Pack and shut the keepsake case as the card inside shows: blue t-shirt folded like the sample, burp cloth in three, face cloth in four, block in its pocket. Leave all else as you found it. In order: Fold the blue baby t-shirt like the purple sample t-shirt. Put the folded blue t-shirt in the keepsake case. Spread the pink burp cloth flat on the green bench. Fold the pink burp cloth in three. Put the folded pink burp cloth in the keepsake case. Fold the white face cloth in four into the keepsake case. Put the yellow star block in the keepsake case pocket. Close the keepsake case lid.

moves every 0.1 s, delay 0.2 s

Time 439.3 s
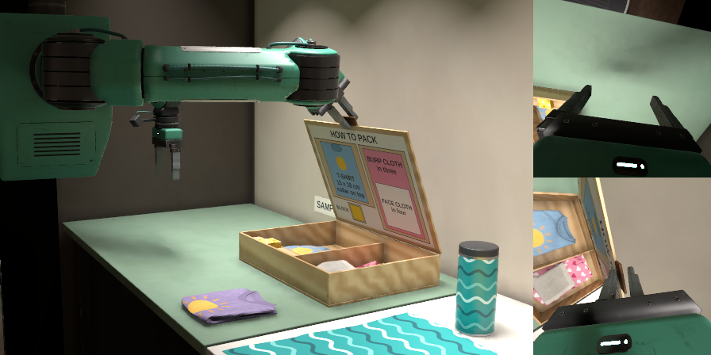C509 R546532659563570533562429534021e514503549 L430572702500600499452501588110e351499748

R471517483500500501496
R474517484
R476517486
R479517488
R482515490500500500497
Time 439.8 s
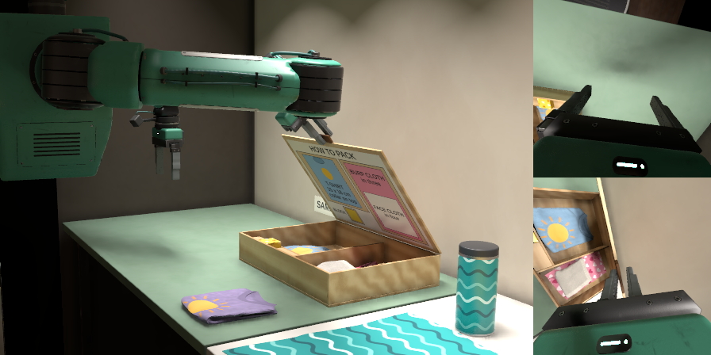C509 R531542651562571533562429534017e514508542 L430572702500600499452501588110e351499748

R486512491
R491508493
R495504496
hold
hold
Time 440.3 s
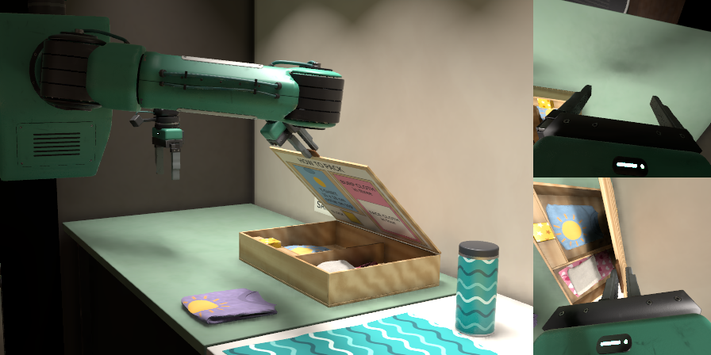C509 R523549647562571533562429534014e514512539 L430572702500600499452501588110e351499748

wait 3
R500499500
hold
R500499499
hold
hold
R496504496501500499500
R491509494502500497500
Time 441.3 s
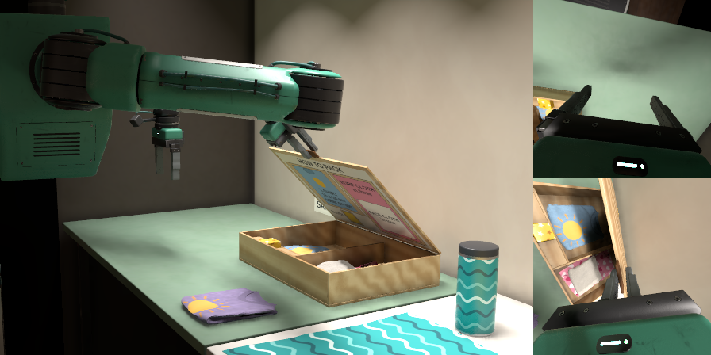C509 R523549647562571533562430534014e514512539 L430572702500600499452501588110e351499748

R487514492503500494500
R484518490504500492500
R482523489503500494500
R480528488502500497504
R480530488
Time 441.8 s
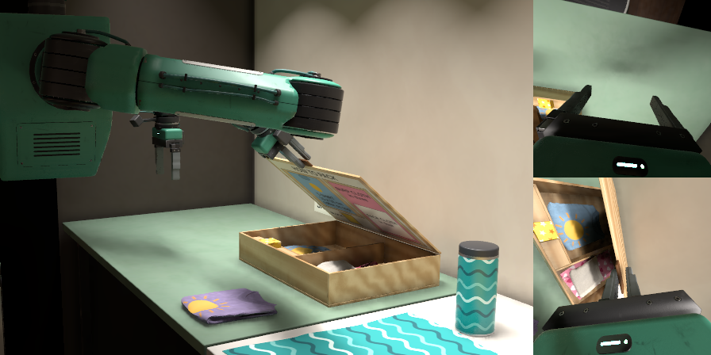C509 R518555644568564536557423531014e514517538 L430572702500600499452501588110e351499748

R482531489
R484532490
R485533491500499500503e497512499
R486533492e501493509
R489531493e505475519
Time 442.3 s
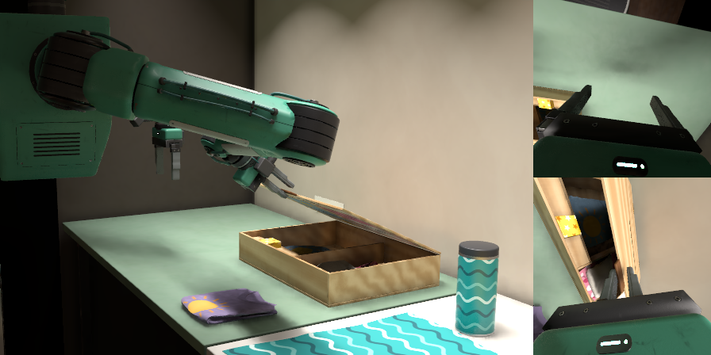C509 R509572639569562537555421529018e511529536 L430572702500600499452501588110e351499748

R491529494e505470524
R493526494500501500503e503474525
R495523495e500481525
R497521496e499484523
R498518497e499487519
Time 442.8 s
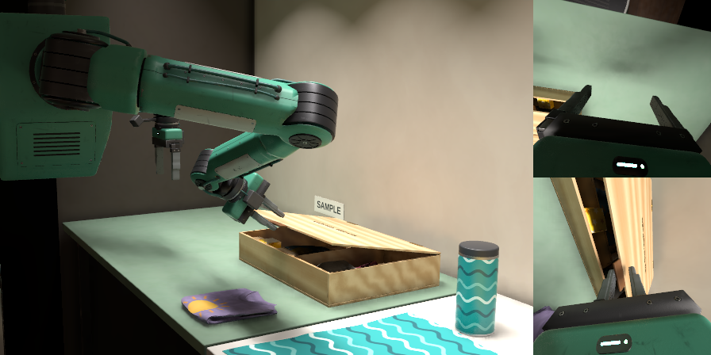C509 R503590636569561537554421529025e513519545 L430572702500600499452501588110e351499748

R498516497e498490518
R498514498e497492518
R499512498e497493516
R499509498e497497512
R499507499e498499508
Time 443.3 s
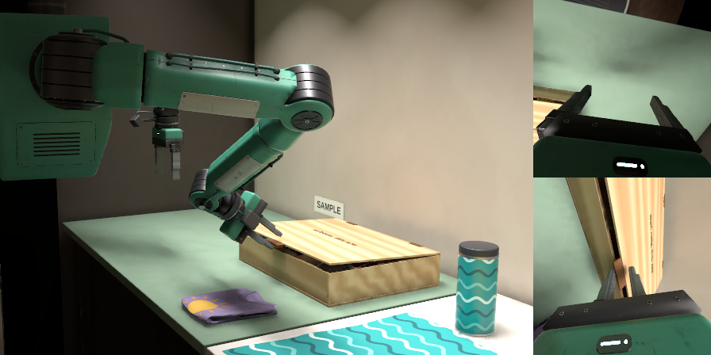C509 R502600635569562537554421529025e512513556 L430572702500600500452500588110e352499748

R499506499e498498508
R499505499500500500503e498498508
R499504498e499498505
R499503498e499499504
Re499501502
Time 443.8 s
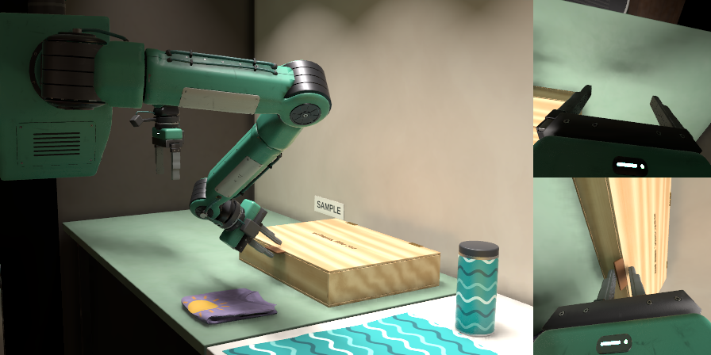C509 R502605635569562537554421529028e511511562 L430572702500600500452500588110e352499748

hold
hold
hold
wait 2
R493494495500500500509
R486489491500500500520
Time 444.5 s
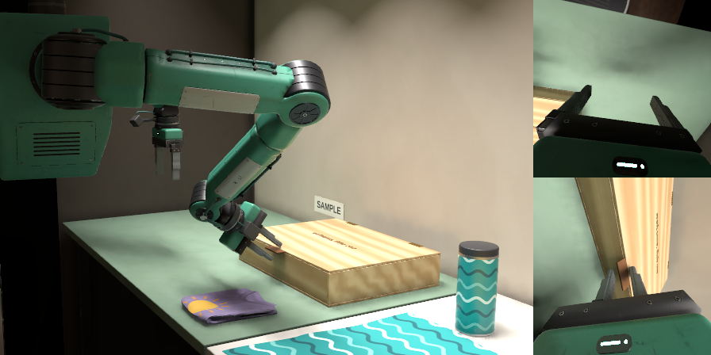C509 R502606635569562537554421529028e510511562 L430572702500600499452501588110e352499748

R484485490
R484483491500500500515
R485481491499500502500
R486479491498500504516
R486476491497500505500e502478497
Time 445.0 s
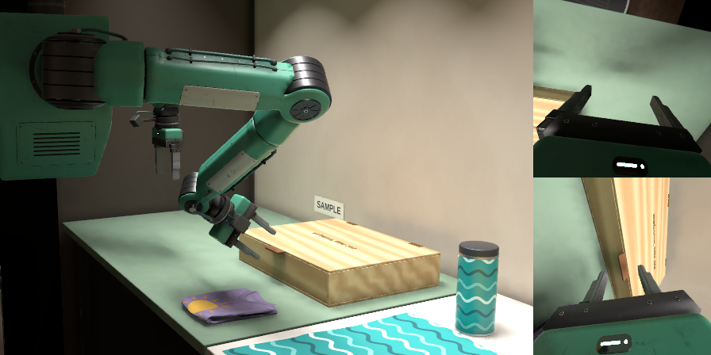C509 R495600631569562537555422529063e511509562 L430572702500600499452501588110e352499748

R486473492497500505515
R486471492497500505500
R487468492497500505515
R487465492498500505500
R488466492498500504500e498473493
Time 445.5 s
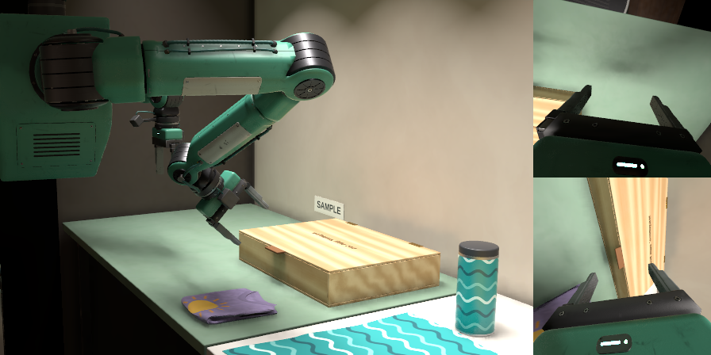C509 R487586627563570534561428533094e512498558 L430572702500600499452501588110e351499748

R493479495
R497493498499500501500
R500500499
hold
R500499499
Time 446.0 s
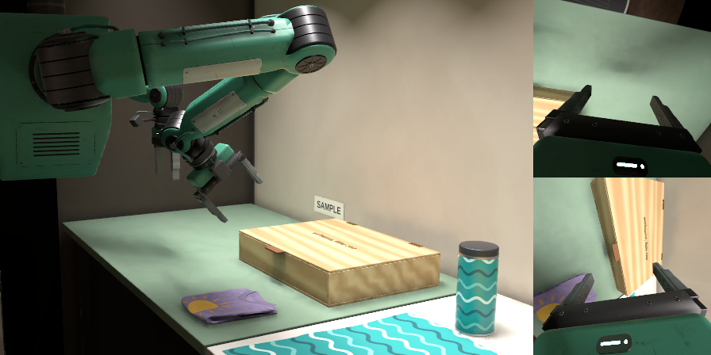C509 R483574625559574532565433536110e512487555 L430572702500600499452501588110e352499748

hold
hold
hold
hold
hold
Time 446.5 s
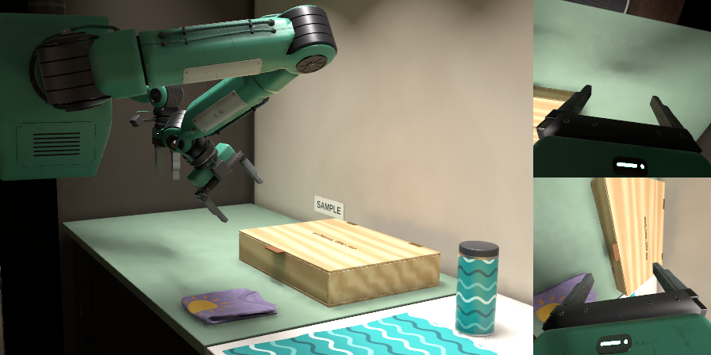C509 R483574625559575531566433536110e512487555 L430572702500600500452501588110e352499748

hold
hold
hold
hold
hold
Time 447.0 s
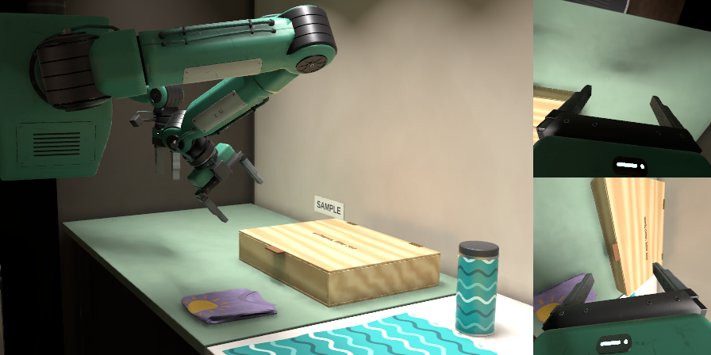C509 R483574625559575531565433536110e512487555 L430572702500600499452501588110e352499748

done
